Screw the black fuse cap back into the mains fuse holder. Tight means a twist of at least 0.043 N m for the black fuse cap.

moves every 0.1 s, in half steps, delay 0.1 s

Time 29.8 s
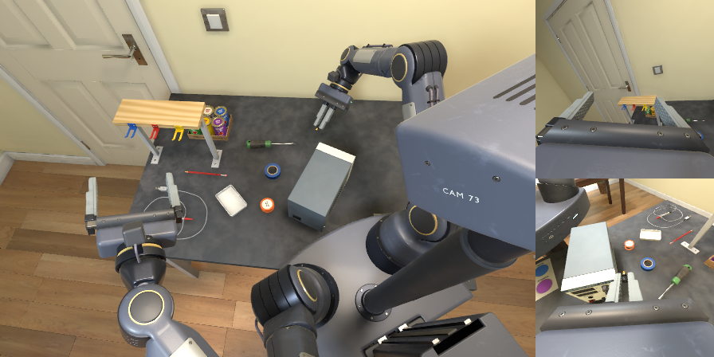C562 R529710408451561437421500561011e576627385 L433613312468507594587541527110e507620203

R592546519496490503500
R585554511496490503500
R581564502496490503500
R570574486496488503500
R557576476496488503500
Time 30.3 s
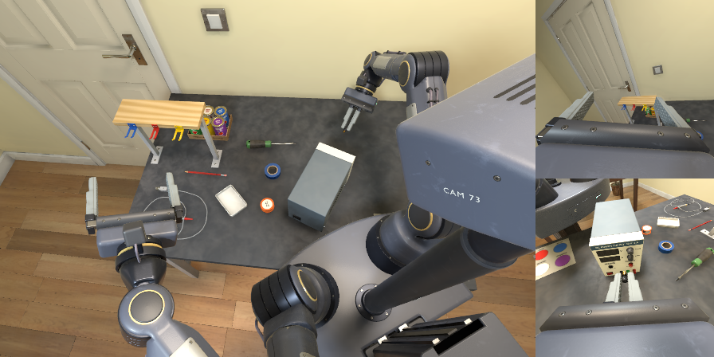C562 R554723413456557430415500553011e584641393 L433613312468507594587541527110e507620203

R533548482
R511514492
hold
hold
hold
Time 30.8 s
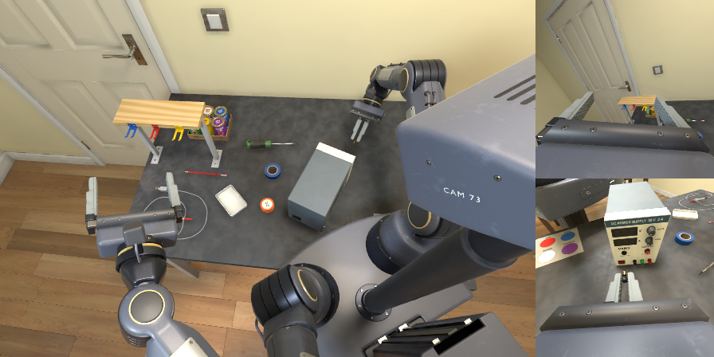C562 R561734410459555427413500549011e587649395 L433613312468507594587541527110e507620203

hold
R499498497
hold
R498498499
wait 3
R490510476e488492498
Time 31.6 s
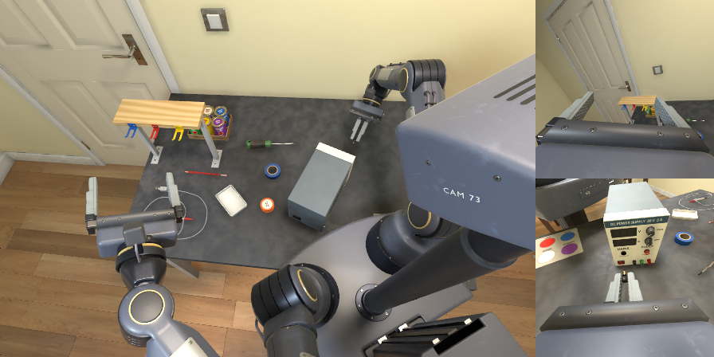C562 R561734410459555427413500549011e587648395 L433613313468507594587541527110e507620203

R480522457
R475526450
R474526451
R475526450
R480524454
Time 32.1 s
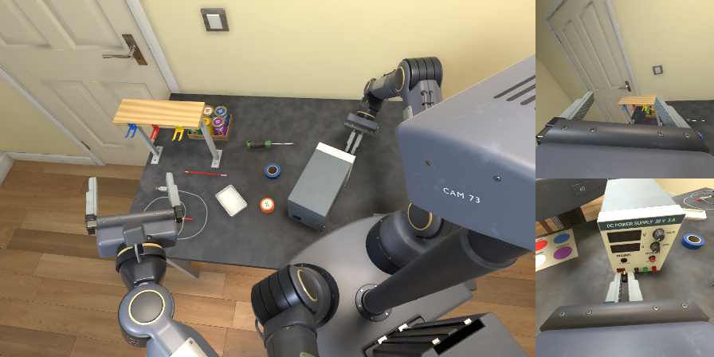C562 R555740399459555427413500549011e583646394 L433613312468507594587541527110e507620203

R486514472501502498500
hold
R503498499500500500500
R503498499
hold
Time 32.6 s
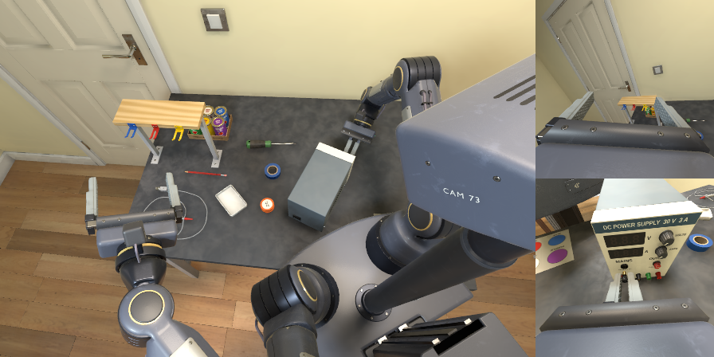C562 R553743394459555427413500549011e582645394 L433613312468507594587541527110e507620203

R498500495
R496500491
R494498490
R495498493
R497498494
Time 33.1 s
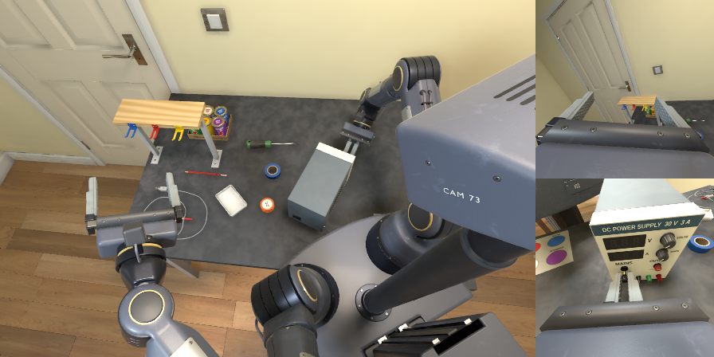C562 R552743393459555427413500549011e582645394 L433613312468507594587541527110e507620203

R498498492
hold
R498498495
R498500495
R497500494
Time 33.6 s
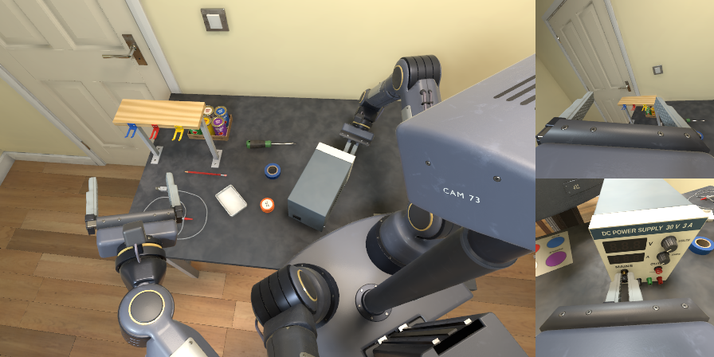C562 R551743392459555427413500549011e581644393 L433613312468507594587541527110e507620203

R497498494
R499498493
R499498493
R497498494
R497498494
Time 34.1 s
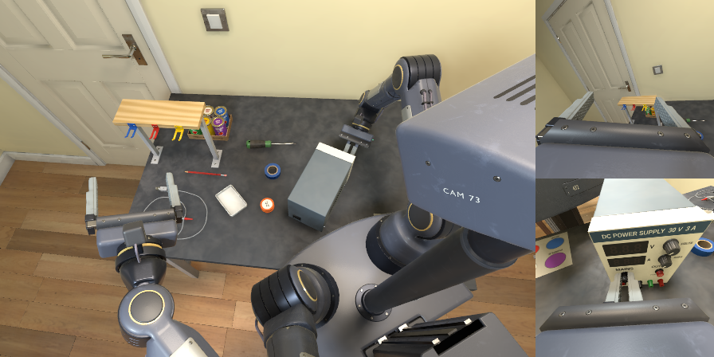C562 R550743390459555427413500549011e581643393 L433613312468507594587541527110e507620203

R498500495
R498500495
R501500498
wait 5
R501500498500500500513
hold
hold
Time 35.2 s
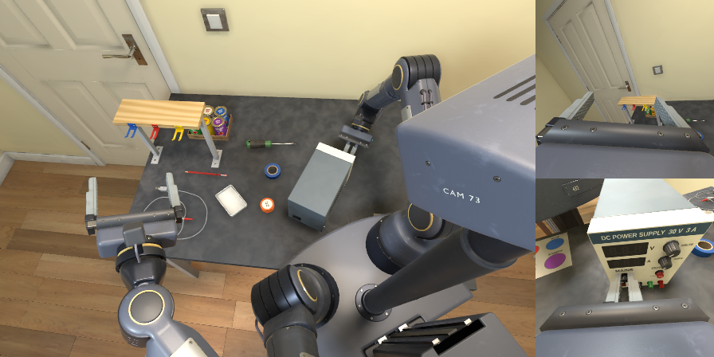C562 R550743390459555427413500549010e581643393 L433613312468507594587541527110e507620203

hold
hold
hold
R500498500496500503500
R500498500485504510500
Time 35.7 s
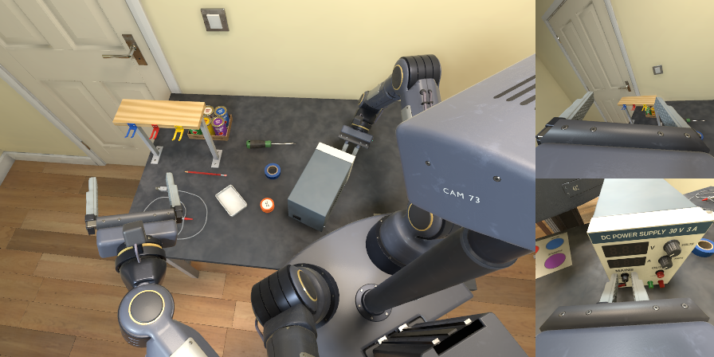C562 R550743390459555427413500549023e581643393 L433613312468507594587541527110e507620203

R502500501478508515500
R503502499474508518500
R503500499474508518500
R501500498474508518500
R501500498473508515500
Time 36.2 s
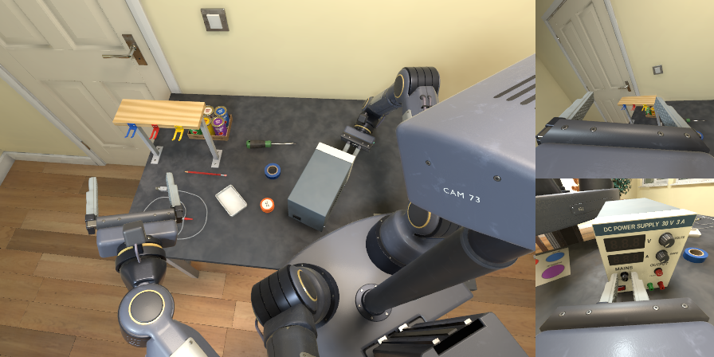C562 R550743390448532421416499555023e586656397 L433613312468507594587541527110e507620203

R499500497473508515500
R501498498491504529500
R501500498523496554500
R501500498547490572500
R501498498555488578500
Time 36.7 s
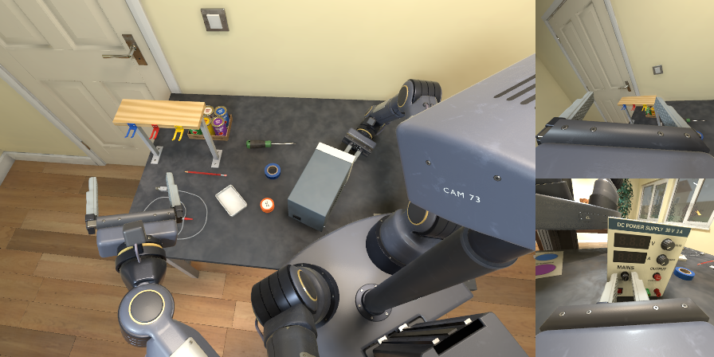C562 R550743390441512420421473555023e593669398 L433613312468507594587541527110e507620203

R501498498558488580500
R501498498558488580500
R501498498558488580500
R500500500559488579500
R498500499558488578500
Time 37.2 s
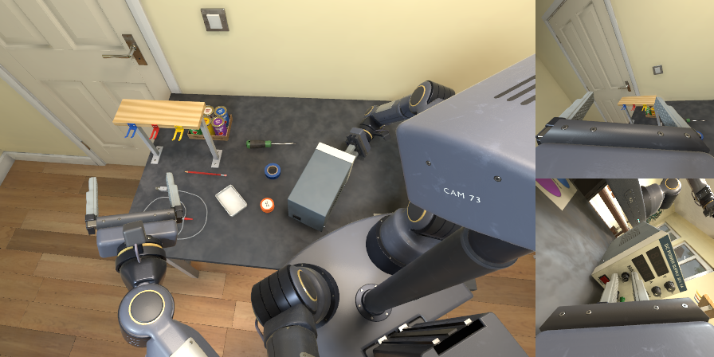C562 R550743390441512420465407512023e602671397 L433613312468507594587541527110e507620203

R499498497557488579500
R501500498546490565500
R501498498524496531500
hold
hold
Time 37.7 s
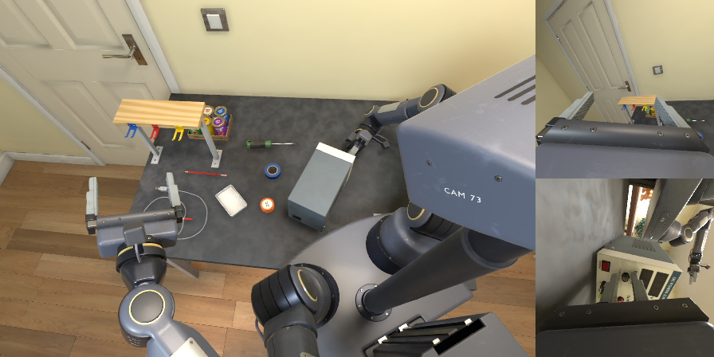C562 R550743390441512420515405474023e609674395 L433613312468507594587541527110e507620203

R501500498500500500500
hold
hold
R500498500500500500494
R500498500500500500483
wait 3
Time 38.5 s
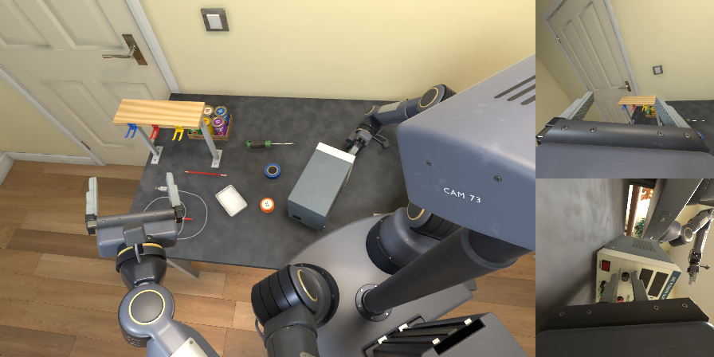C562 R550743390441512420515405474023e609674395 L433613312468507594587541527110e507620203

hold
hold
R500500500499500497500
R499500497495500493500
R499500497486502481500
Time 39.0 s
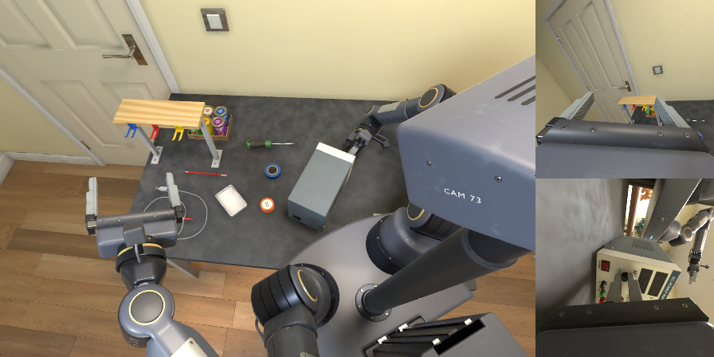C562 R550743390441512420514404475011e608674395 L433613312468507594587541527110e507620203

R499500497465508451500
R499500497448512425500e466480508
R499500497438512411500
R499500497436512410500
R499500497436514410500
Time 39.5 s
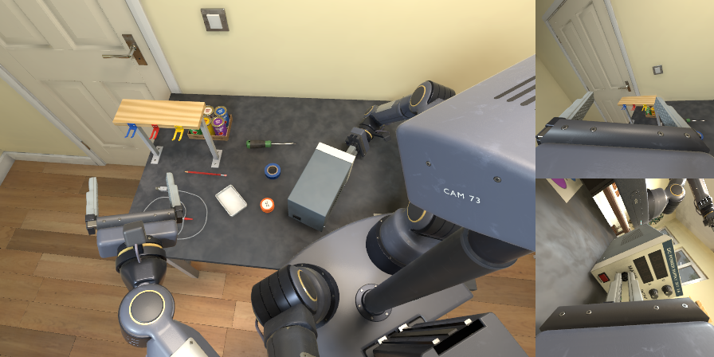C562 R550743390441512420459411517011e602671397 L433613312468507594587541527110e507620203

R499500497435514407500
R499500497436514410500
R499502497436514410500
R499502497435514411500
R499502497436514410500
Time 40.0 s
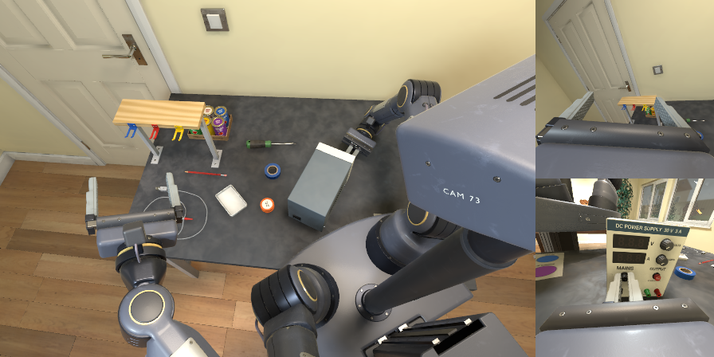C562 R550743390442512420419492558011e592669398 L433613312468507594587541527110e507620203

R499502497435514407500
R499502497435514407500
R499502497437516408500
R499502497435516407500e482498499
R499502497437514408500e497500501
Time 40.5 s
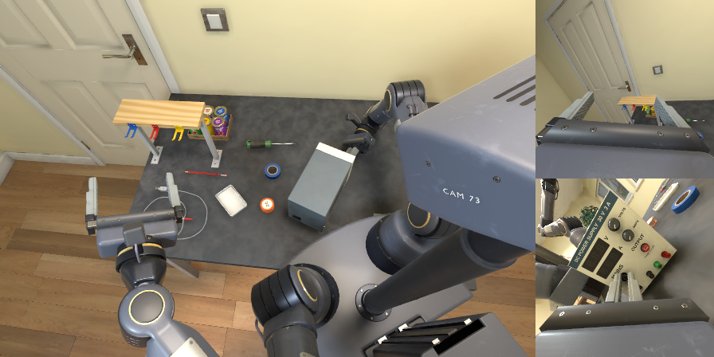C562 R550743390441512420460582541011e583669398 L433613312468507594587541527110e507620203

R500502496442512415500
R500500496464508446500
hold
hold
hold
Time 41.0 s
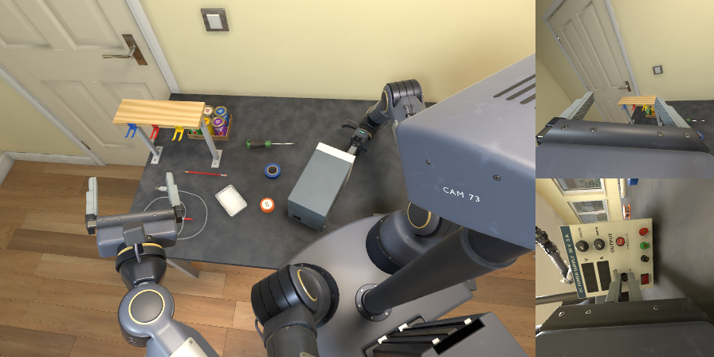C562 R550743390441512420508599509011e581668398 L433613313468507594587541527110e507620203

R500500496500500500510
R500500496500500500507
hold
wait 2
R500500500
R500500500514498519500
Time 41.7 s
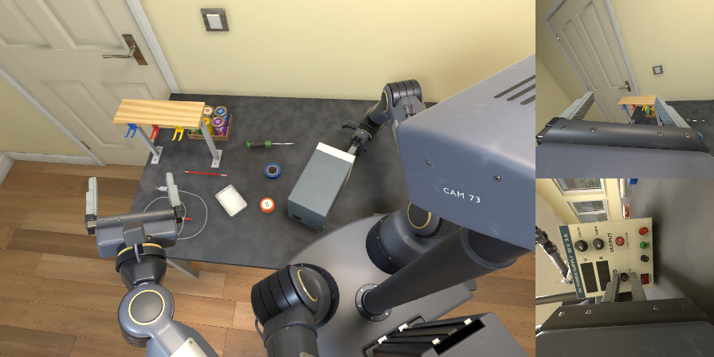C562 R550743390441512420508599509018e581668398 L433613312468507594587541527110e507620203

R501498498540492556500
R501498498558488580500
R501498498563486588500
R501498498566486591500
R500498500566486591500
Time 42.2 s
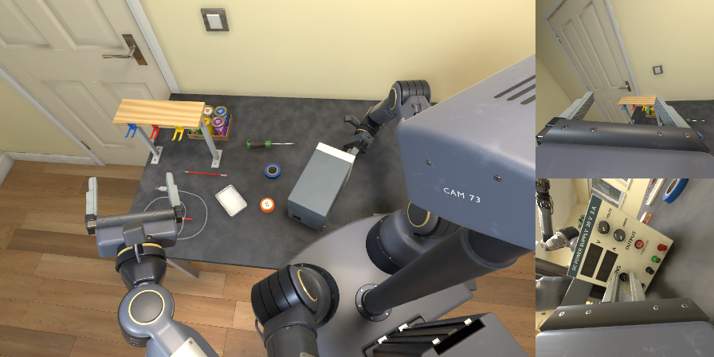C562 R550743390441512420458580543018e587668398 L433613312468507594587541527110e507620203

R500500500564488590500
R501500498564486590500
R501498498565486589500
R501498498565488589500
R501498498564488590500
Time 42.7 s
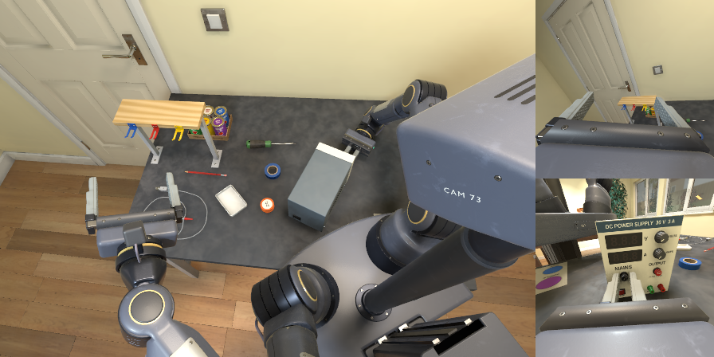C562 R550743390441512420419488557018e597670397 L433613312468507594587541527110e507620203

R501498498563486588500
R501498498565486589500
R501500498565486589500
R501500498563486588489
R500498500564486590500
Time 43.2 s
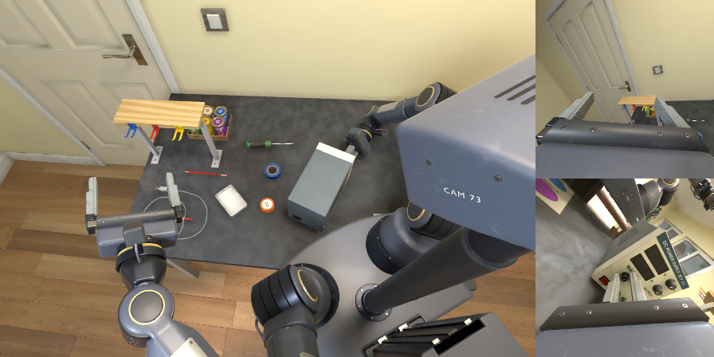C562 R550743390441512420461409514018e607674395 L433613312468507594587541527110e507620203

R500498500549490568500
R501498498525496534500
R501500498492502489500
R501500498460508444500
R499500497443512418500
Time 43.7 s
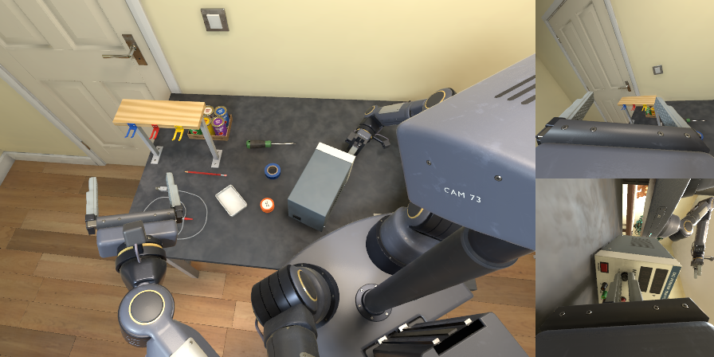C562 R550743390441512420504402483011e612677394 L433613312468507594587541527110e507620203

R499500497434514409500
R499500497434512409500
R499500497434512409500
R499500497436514410500
R499500497434514409500
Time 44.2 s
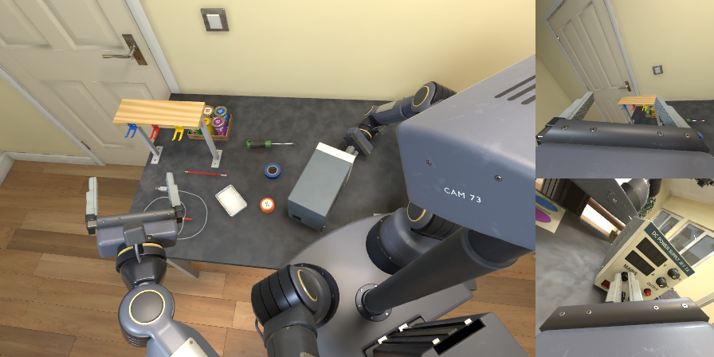C562 R550743390441512420434435539011e603672397 L433613312468507594587541527110e507620203

R501500498434514409500
R499500497434514409500
R499500497436514410500
R499500497438514411500
R499500497436514410500
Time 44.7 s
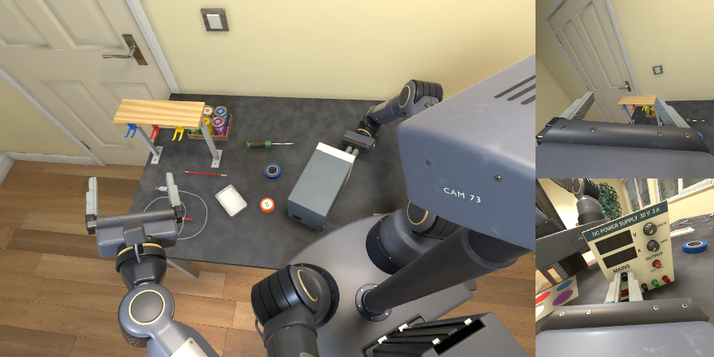C562 R550743390442511420426534558011e593669398 L433613312468507594587541527110e507620203

R499500497438514411500
R499500497438514411510
R499500497438514411506
R499500497454510431500
R499500497478506465500e496494500
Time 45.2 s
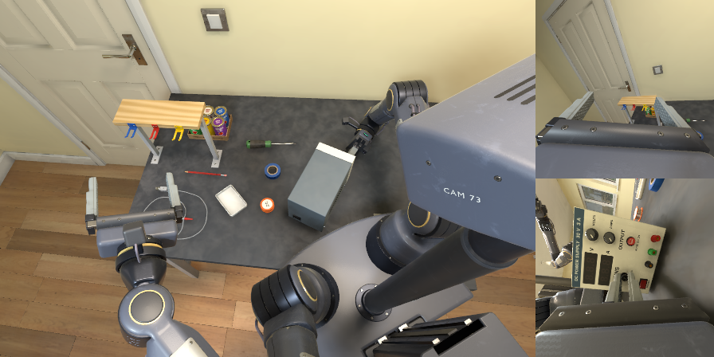C562 R550743390441511420493598519011e583669398 L433613312468507594587541527110e507620203

R499500497509500512500e525496500
R501498498540492556500
R503498499558488580500
R502496501565486589500
R500500500565486589500
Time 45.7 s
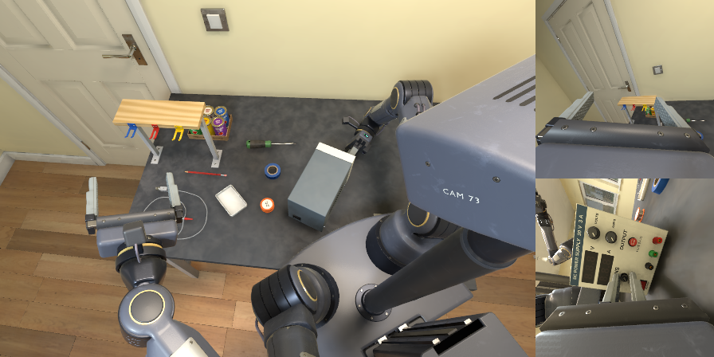C562 R550743390441512420472590534017e588668398 L433613312468507594587541527110e507620203

R500500500565488589500
R501498498565488589500
R501498498566486591500
R501498498563486588500
R501500498563486588500
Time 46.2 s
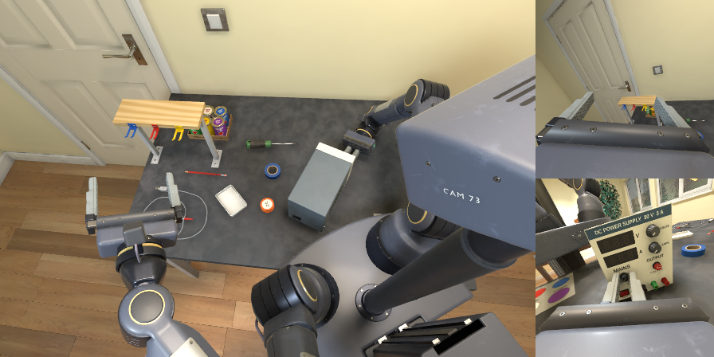C562 R550743390441512420420508560017e599670397 L433613312468507594587541527110e507620203

R501498498564486590500
R501498498566486591500
R501500498566486591500
R499500497563486588500
R498498499563488588489
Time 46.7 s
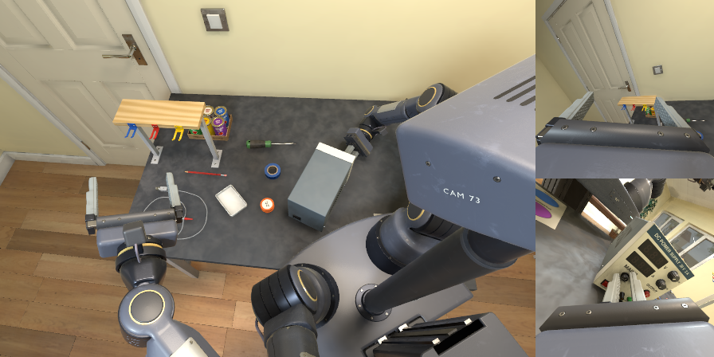C562 R550743390441512420448418526017e608674395 L433613312468507594587541527110e507620203

R500498500564488590500
R501500498550490571500
R501500498526494535500
R501500498493500487500
R501500498460508444500
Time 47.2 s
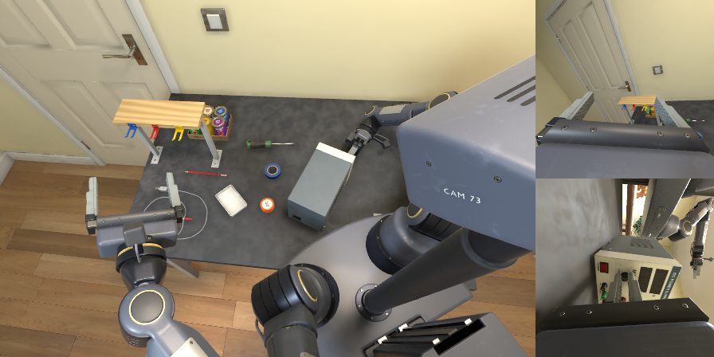C562 R550743390441511420509403479011e615679393 L433613312468507594587541527110e507620203

R501500498443512418500
R501500498438512411500
R501500498435512407500
R501500498436514410500
R501500498436514410500
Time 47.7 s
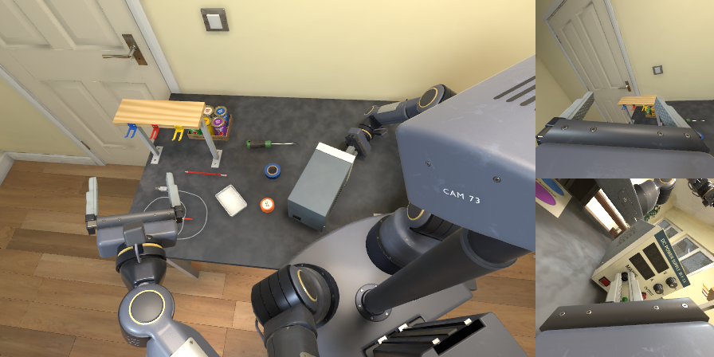C562 R550743390441512420445422529011e607674395 L433613312468507594587541527110e507620203

R501500498437514412500
R501500498436514410500
R499498497436514410500
R499500497435514411500
R499500497434514409500
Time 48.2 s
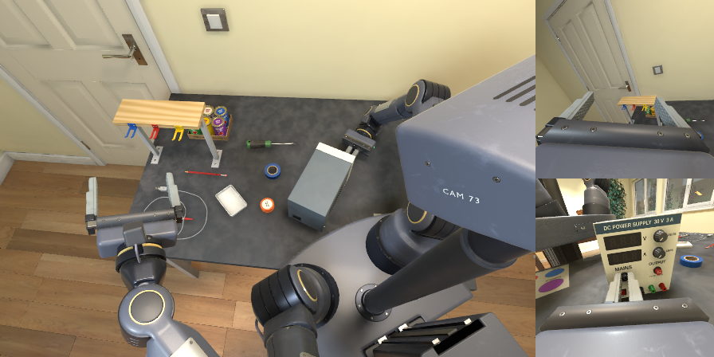C562 R550743390442512420421513560011e597670397 L433613312468507594587541527110e507620203

R499500497436514410500
R499500497437514408500
R499500497438516411500
R499500497437514408500
R499500497451510427500
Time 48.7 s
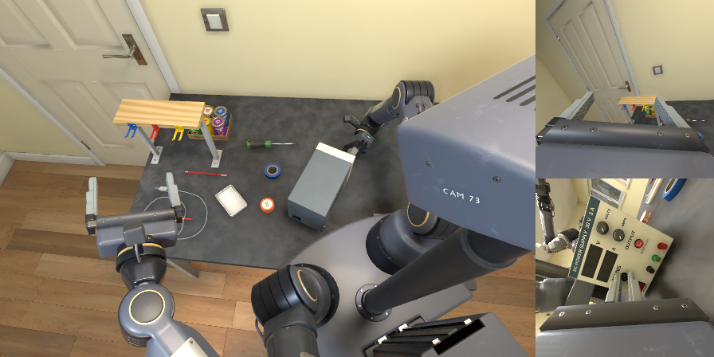C562 R550743390441511420475592531011e588669398 L433613312468507594587541527110e507620203

R499500497477506467500
hold
R499500497500500500500
hold
R499500497503500499510
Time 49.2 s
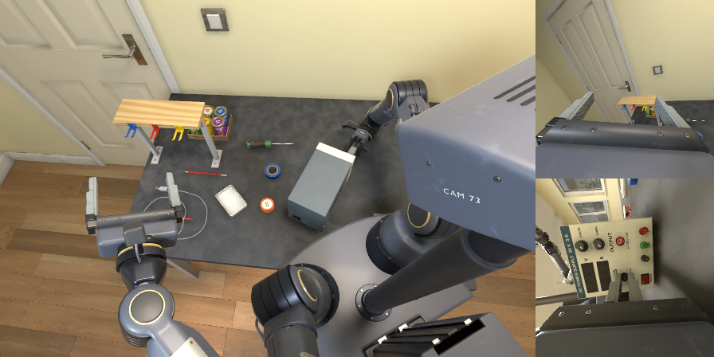C562 R550743390441511420508599509011e584668398 L433613312468507594587541527110e507620203

R499500497502500501507
R499500497500500500500
hold
hold
hold
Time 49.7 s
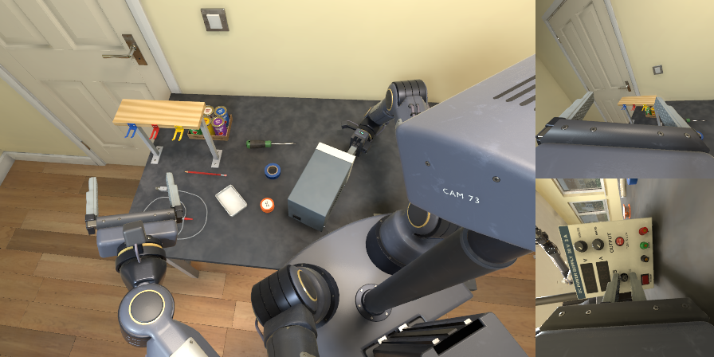C562 R550743390441512420508599509018e584668398 L433613312468507594587541527110e507620203

R500498500516496520500
R500498500541492557500
R501498498558488580500
R503498499563486588500
R501498498566486591500
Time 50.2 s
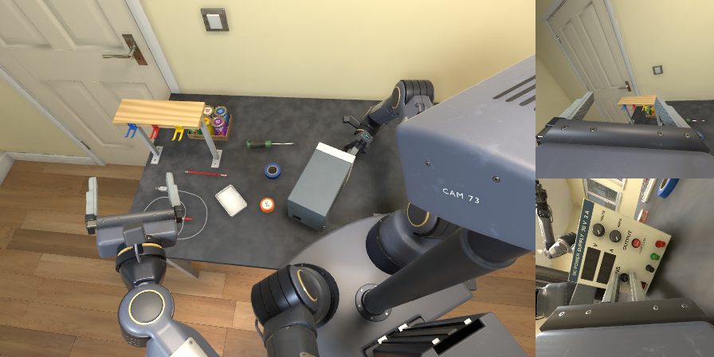C562 R550743390441512420465586538018e588668398 L433613312468507594587541527110e507620203

R501500498564488590500
R501500498562488589500
R501498498565486589500
R501498498565486589500
R500498500563486588500
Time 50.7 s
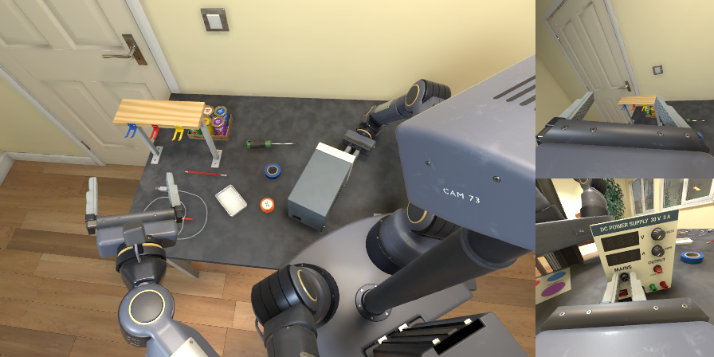C562 R550743390441512420419499559018e598670397 L433613312468507594587541527110e507620203

R500500500564486590500
R501498498566486591500
R501498498564488590500
R501498498564488590500
R501500498565486589488
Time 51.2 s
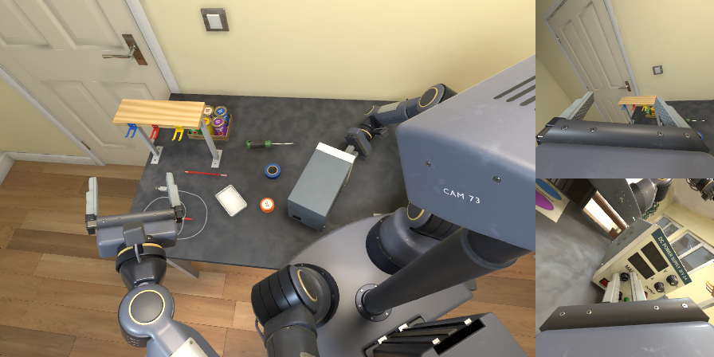C562 R550743390441512420454414521018e608674395 L433613312468507594587541527110e507620203

R501498498567486590500
R500498500552490572500
R499498497525494534500
R499498497492502486500
R499500497460508444500
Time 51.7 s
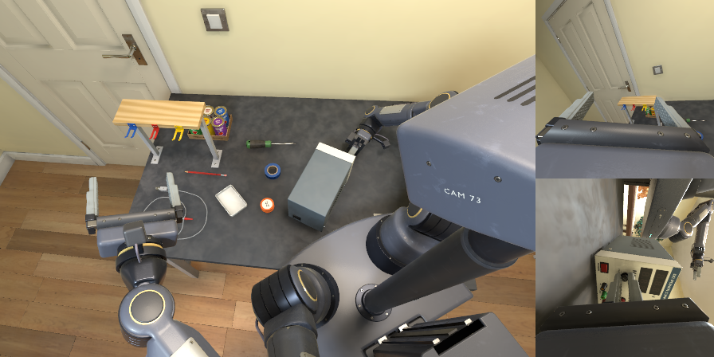C562 R550743390441512420507402480011e615679393 L433613313468507594587541527110e507620203

R499500497442512420500
R499500497437512412500
R499500497436514410500
R499500497435514407500
R499500497436514410500
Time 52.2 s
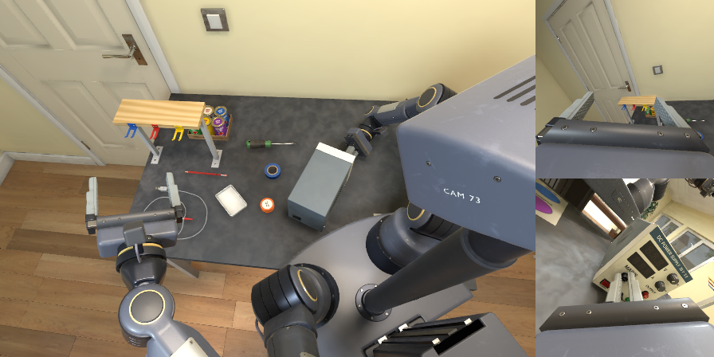C562 R550743390441512420439428534011e608674395 L433613312468507594587541527110e507620203

R499500497436512410500
R499500497436514410500
R501500498434514409500
R501500498434516409500
R501500498438514411500
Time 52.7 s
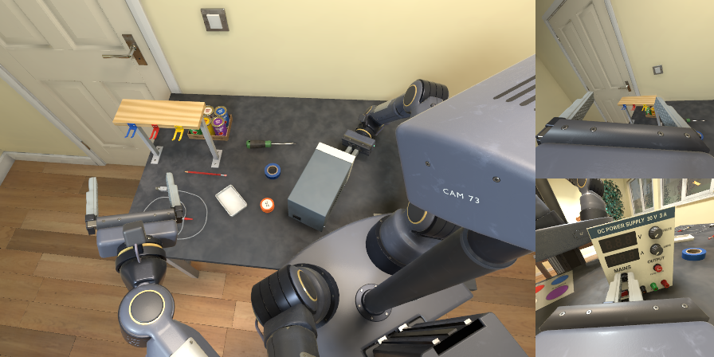C562 R550743390442512419423524559011e597670397 L433613312468507594587541527110e507620203

R499500497437514408500
R499500497438514411500
R501500498438516411510
R501500498438514411507
R501500498452510430500
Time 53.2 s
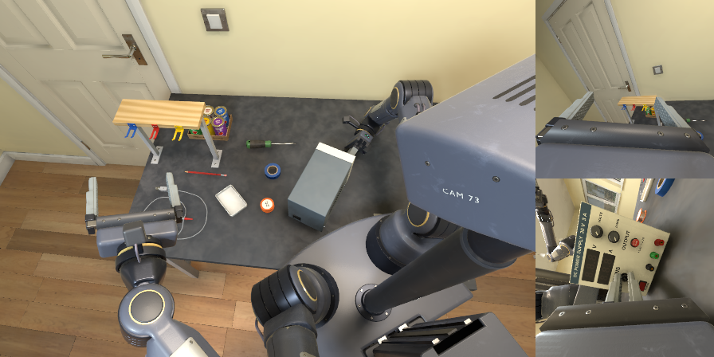C562 R550743390441512420485596525011e587668398 L433613312468507594587541527110e507620203

R501500498477506467500
R501498498509498512500
R501498498541492555500
R501498498560488581500
R501500498564486590500
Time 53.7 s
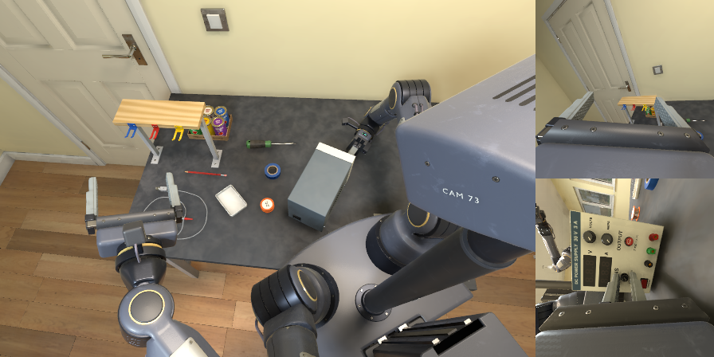C562 R550743390441512420481594528018e586668398 L433613312468507594587541527110e507620203

R501500498564486590500
R501498498564488590500
R501498498565488589500
R501498498565486589500
R500498500564486590500
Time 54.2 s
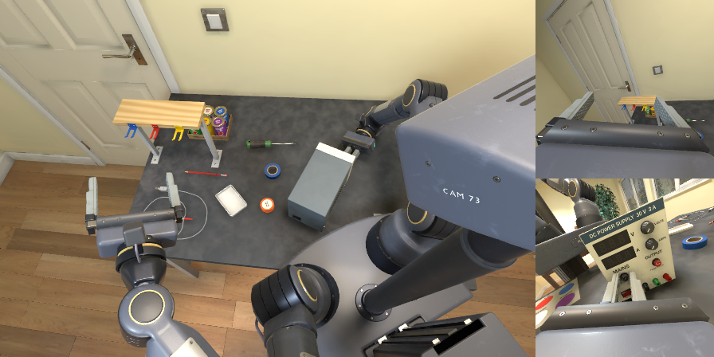C562 R550743390441512420422519560018e596669398 L433613312468507594587541527110e507620203

R500500500565486589500
R501500498565488589500
R501498498564486590500
R499498497562486589500
R499498497563486588500
